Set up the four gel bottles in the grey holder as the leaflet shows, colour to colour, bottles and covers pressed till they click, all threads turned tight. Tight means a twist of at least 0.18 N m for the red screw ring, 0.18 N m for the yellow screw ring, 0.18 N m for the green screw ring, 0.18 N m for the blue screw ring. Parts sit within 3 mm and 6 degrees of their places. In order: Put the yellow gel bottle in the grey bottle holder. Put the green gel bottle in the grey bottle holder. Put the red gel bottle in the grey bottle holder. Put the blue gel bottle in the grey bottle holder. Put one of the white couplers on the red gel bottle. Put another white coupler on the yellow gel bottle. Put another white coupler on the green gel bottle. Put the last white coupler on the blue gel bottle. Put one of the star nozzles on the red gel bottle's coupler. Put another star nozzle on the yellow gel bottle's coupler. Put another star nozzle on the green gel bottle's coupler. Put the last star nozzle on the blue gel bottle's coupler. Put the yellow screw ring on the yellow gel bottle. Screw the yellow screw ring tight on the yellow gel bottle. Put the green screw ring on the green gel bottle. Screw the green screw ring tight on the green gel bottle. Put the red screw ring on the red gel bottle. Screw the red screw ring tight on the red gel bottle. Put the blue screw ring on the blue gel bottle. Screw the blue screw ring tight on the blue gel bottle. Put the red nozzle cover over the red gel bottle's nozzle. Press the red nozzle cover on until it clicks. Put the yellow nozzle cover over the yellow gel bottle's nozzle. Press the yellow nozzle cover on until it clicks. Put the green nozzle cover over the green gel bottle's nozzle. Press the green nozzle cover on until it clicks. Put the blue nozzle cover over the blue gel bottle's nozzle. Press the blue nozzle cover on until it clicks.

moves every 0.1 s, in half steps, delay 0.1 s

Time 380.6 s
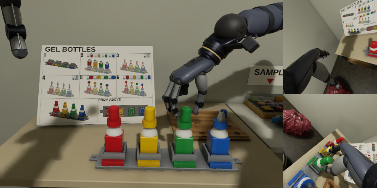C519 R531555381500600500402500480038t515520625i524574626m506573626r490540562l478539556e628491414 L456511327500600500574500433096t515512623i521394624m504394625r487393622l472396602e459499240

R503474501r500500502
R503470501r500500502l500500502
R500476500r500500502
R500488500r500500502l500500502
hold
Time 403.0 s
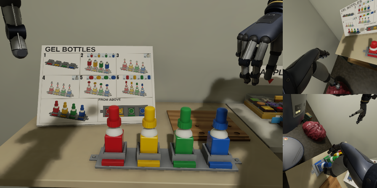C519 R569528368499600500415500448050t515514625i524579625m506579626r490540566l479539559e662502402 L456511327500600500574500433096t515512623i521394624m504394625r487393622l472396602e459499240

R517484486
R508492495
hold
hold
hold
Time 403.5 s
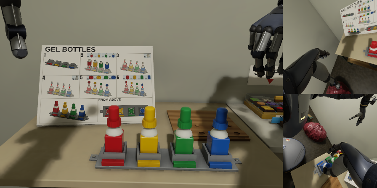C519 R572526366500600500415500448050t515514625i524579625m506579626r490540566l479539559e663502401 L456511327500600500574500433096t515512623i521394624m504394625r487393622l472396602e459499240

hold
hold
hold
hold
hold
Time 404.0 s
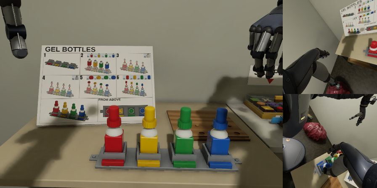C519 R572526367500600500415500448050t515514625i524579625m506579626r490540566l479539559e663502401 L456511327500600500574500433096t515512623i521394624m504394625r487393622l472396602e459499240

done
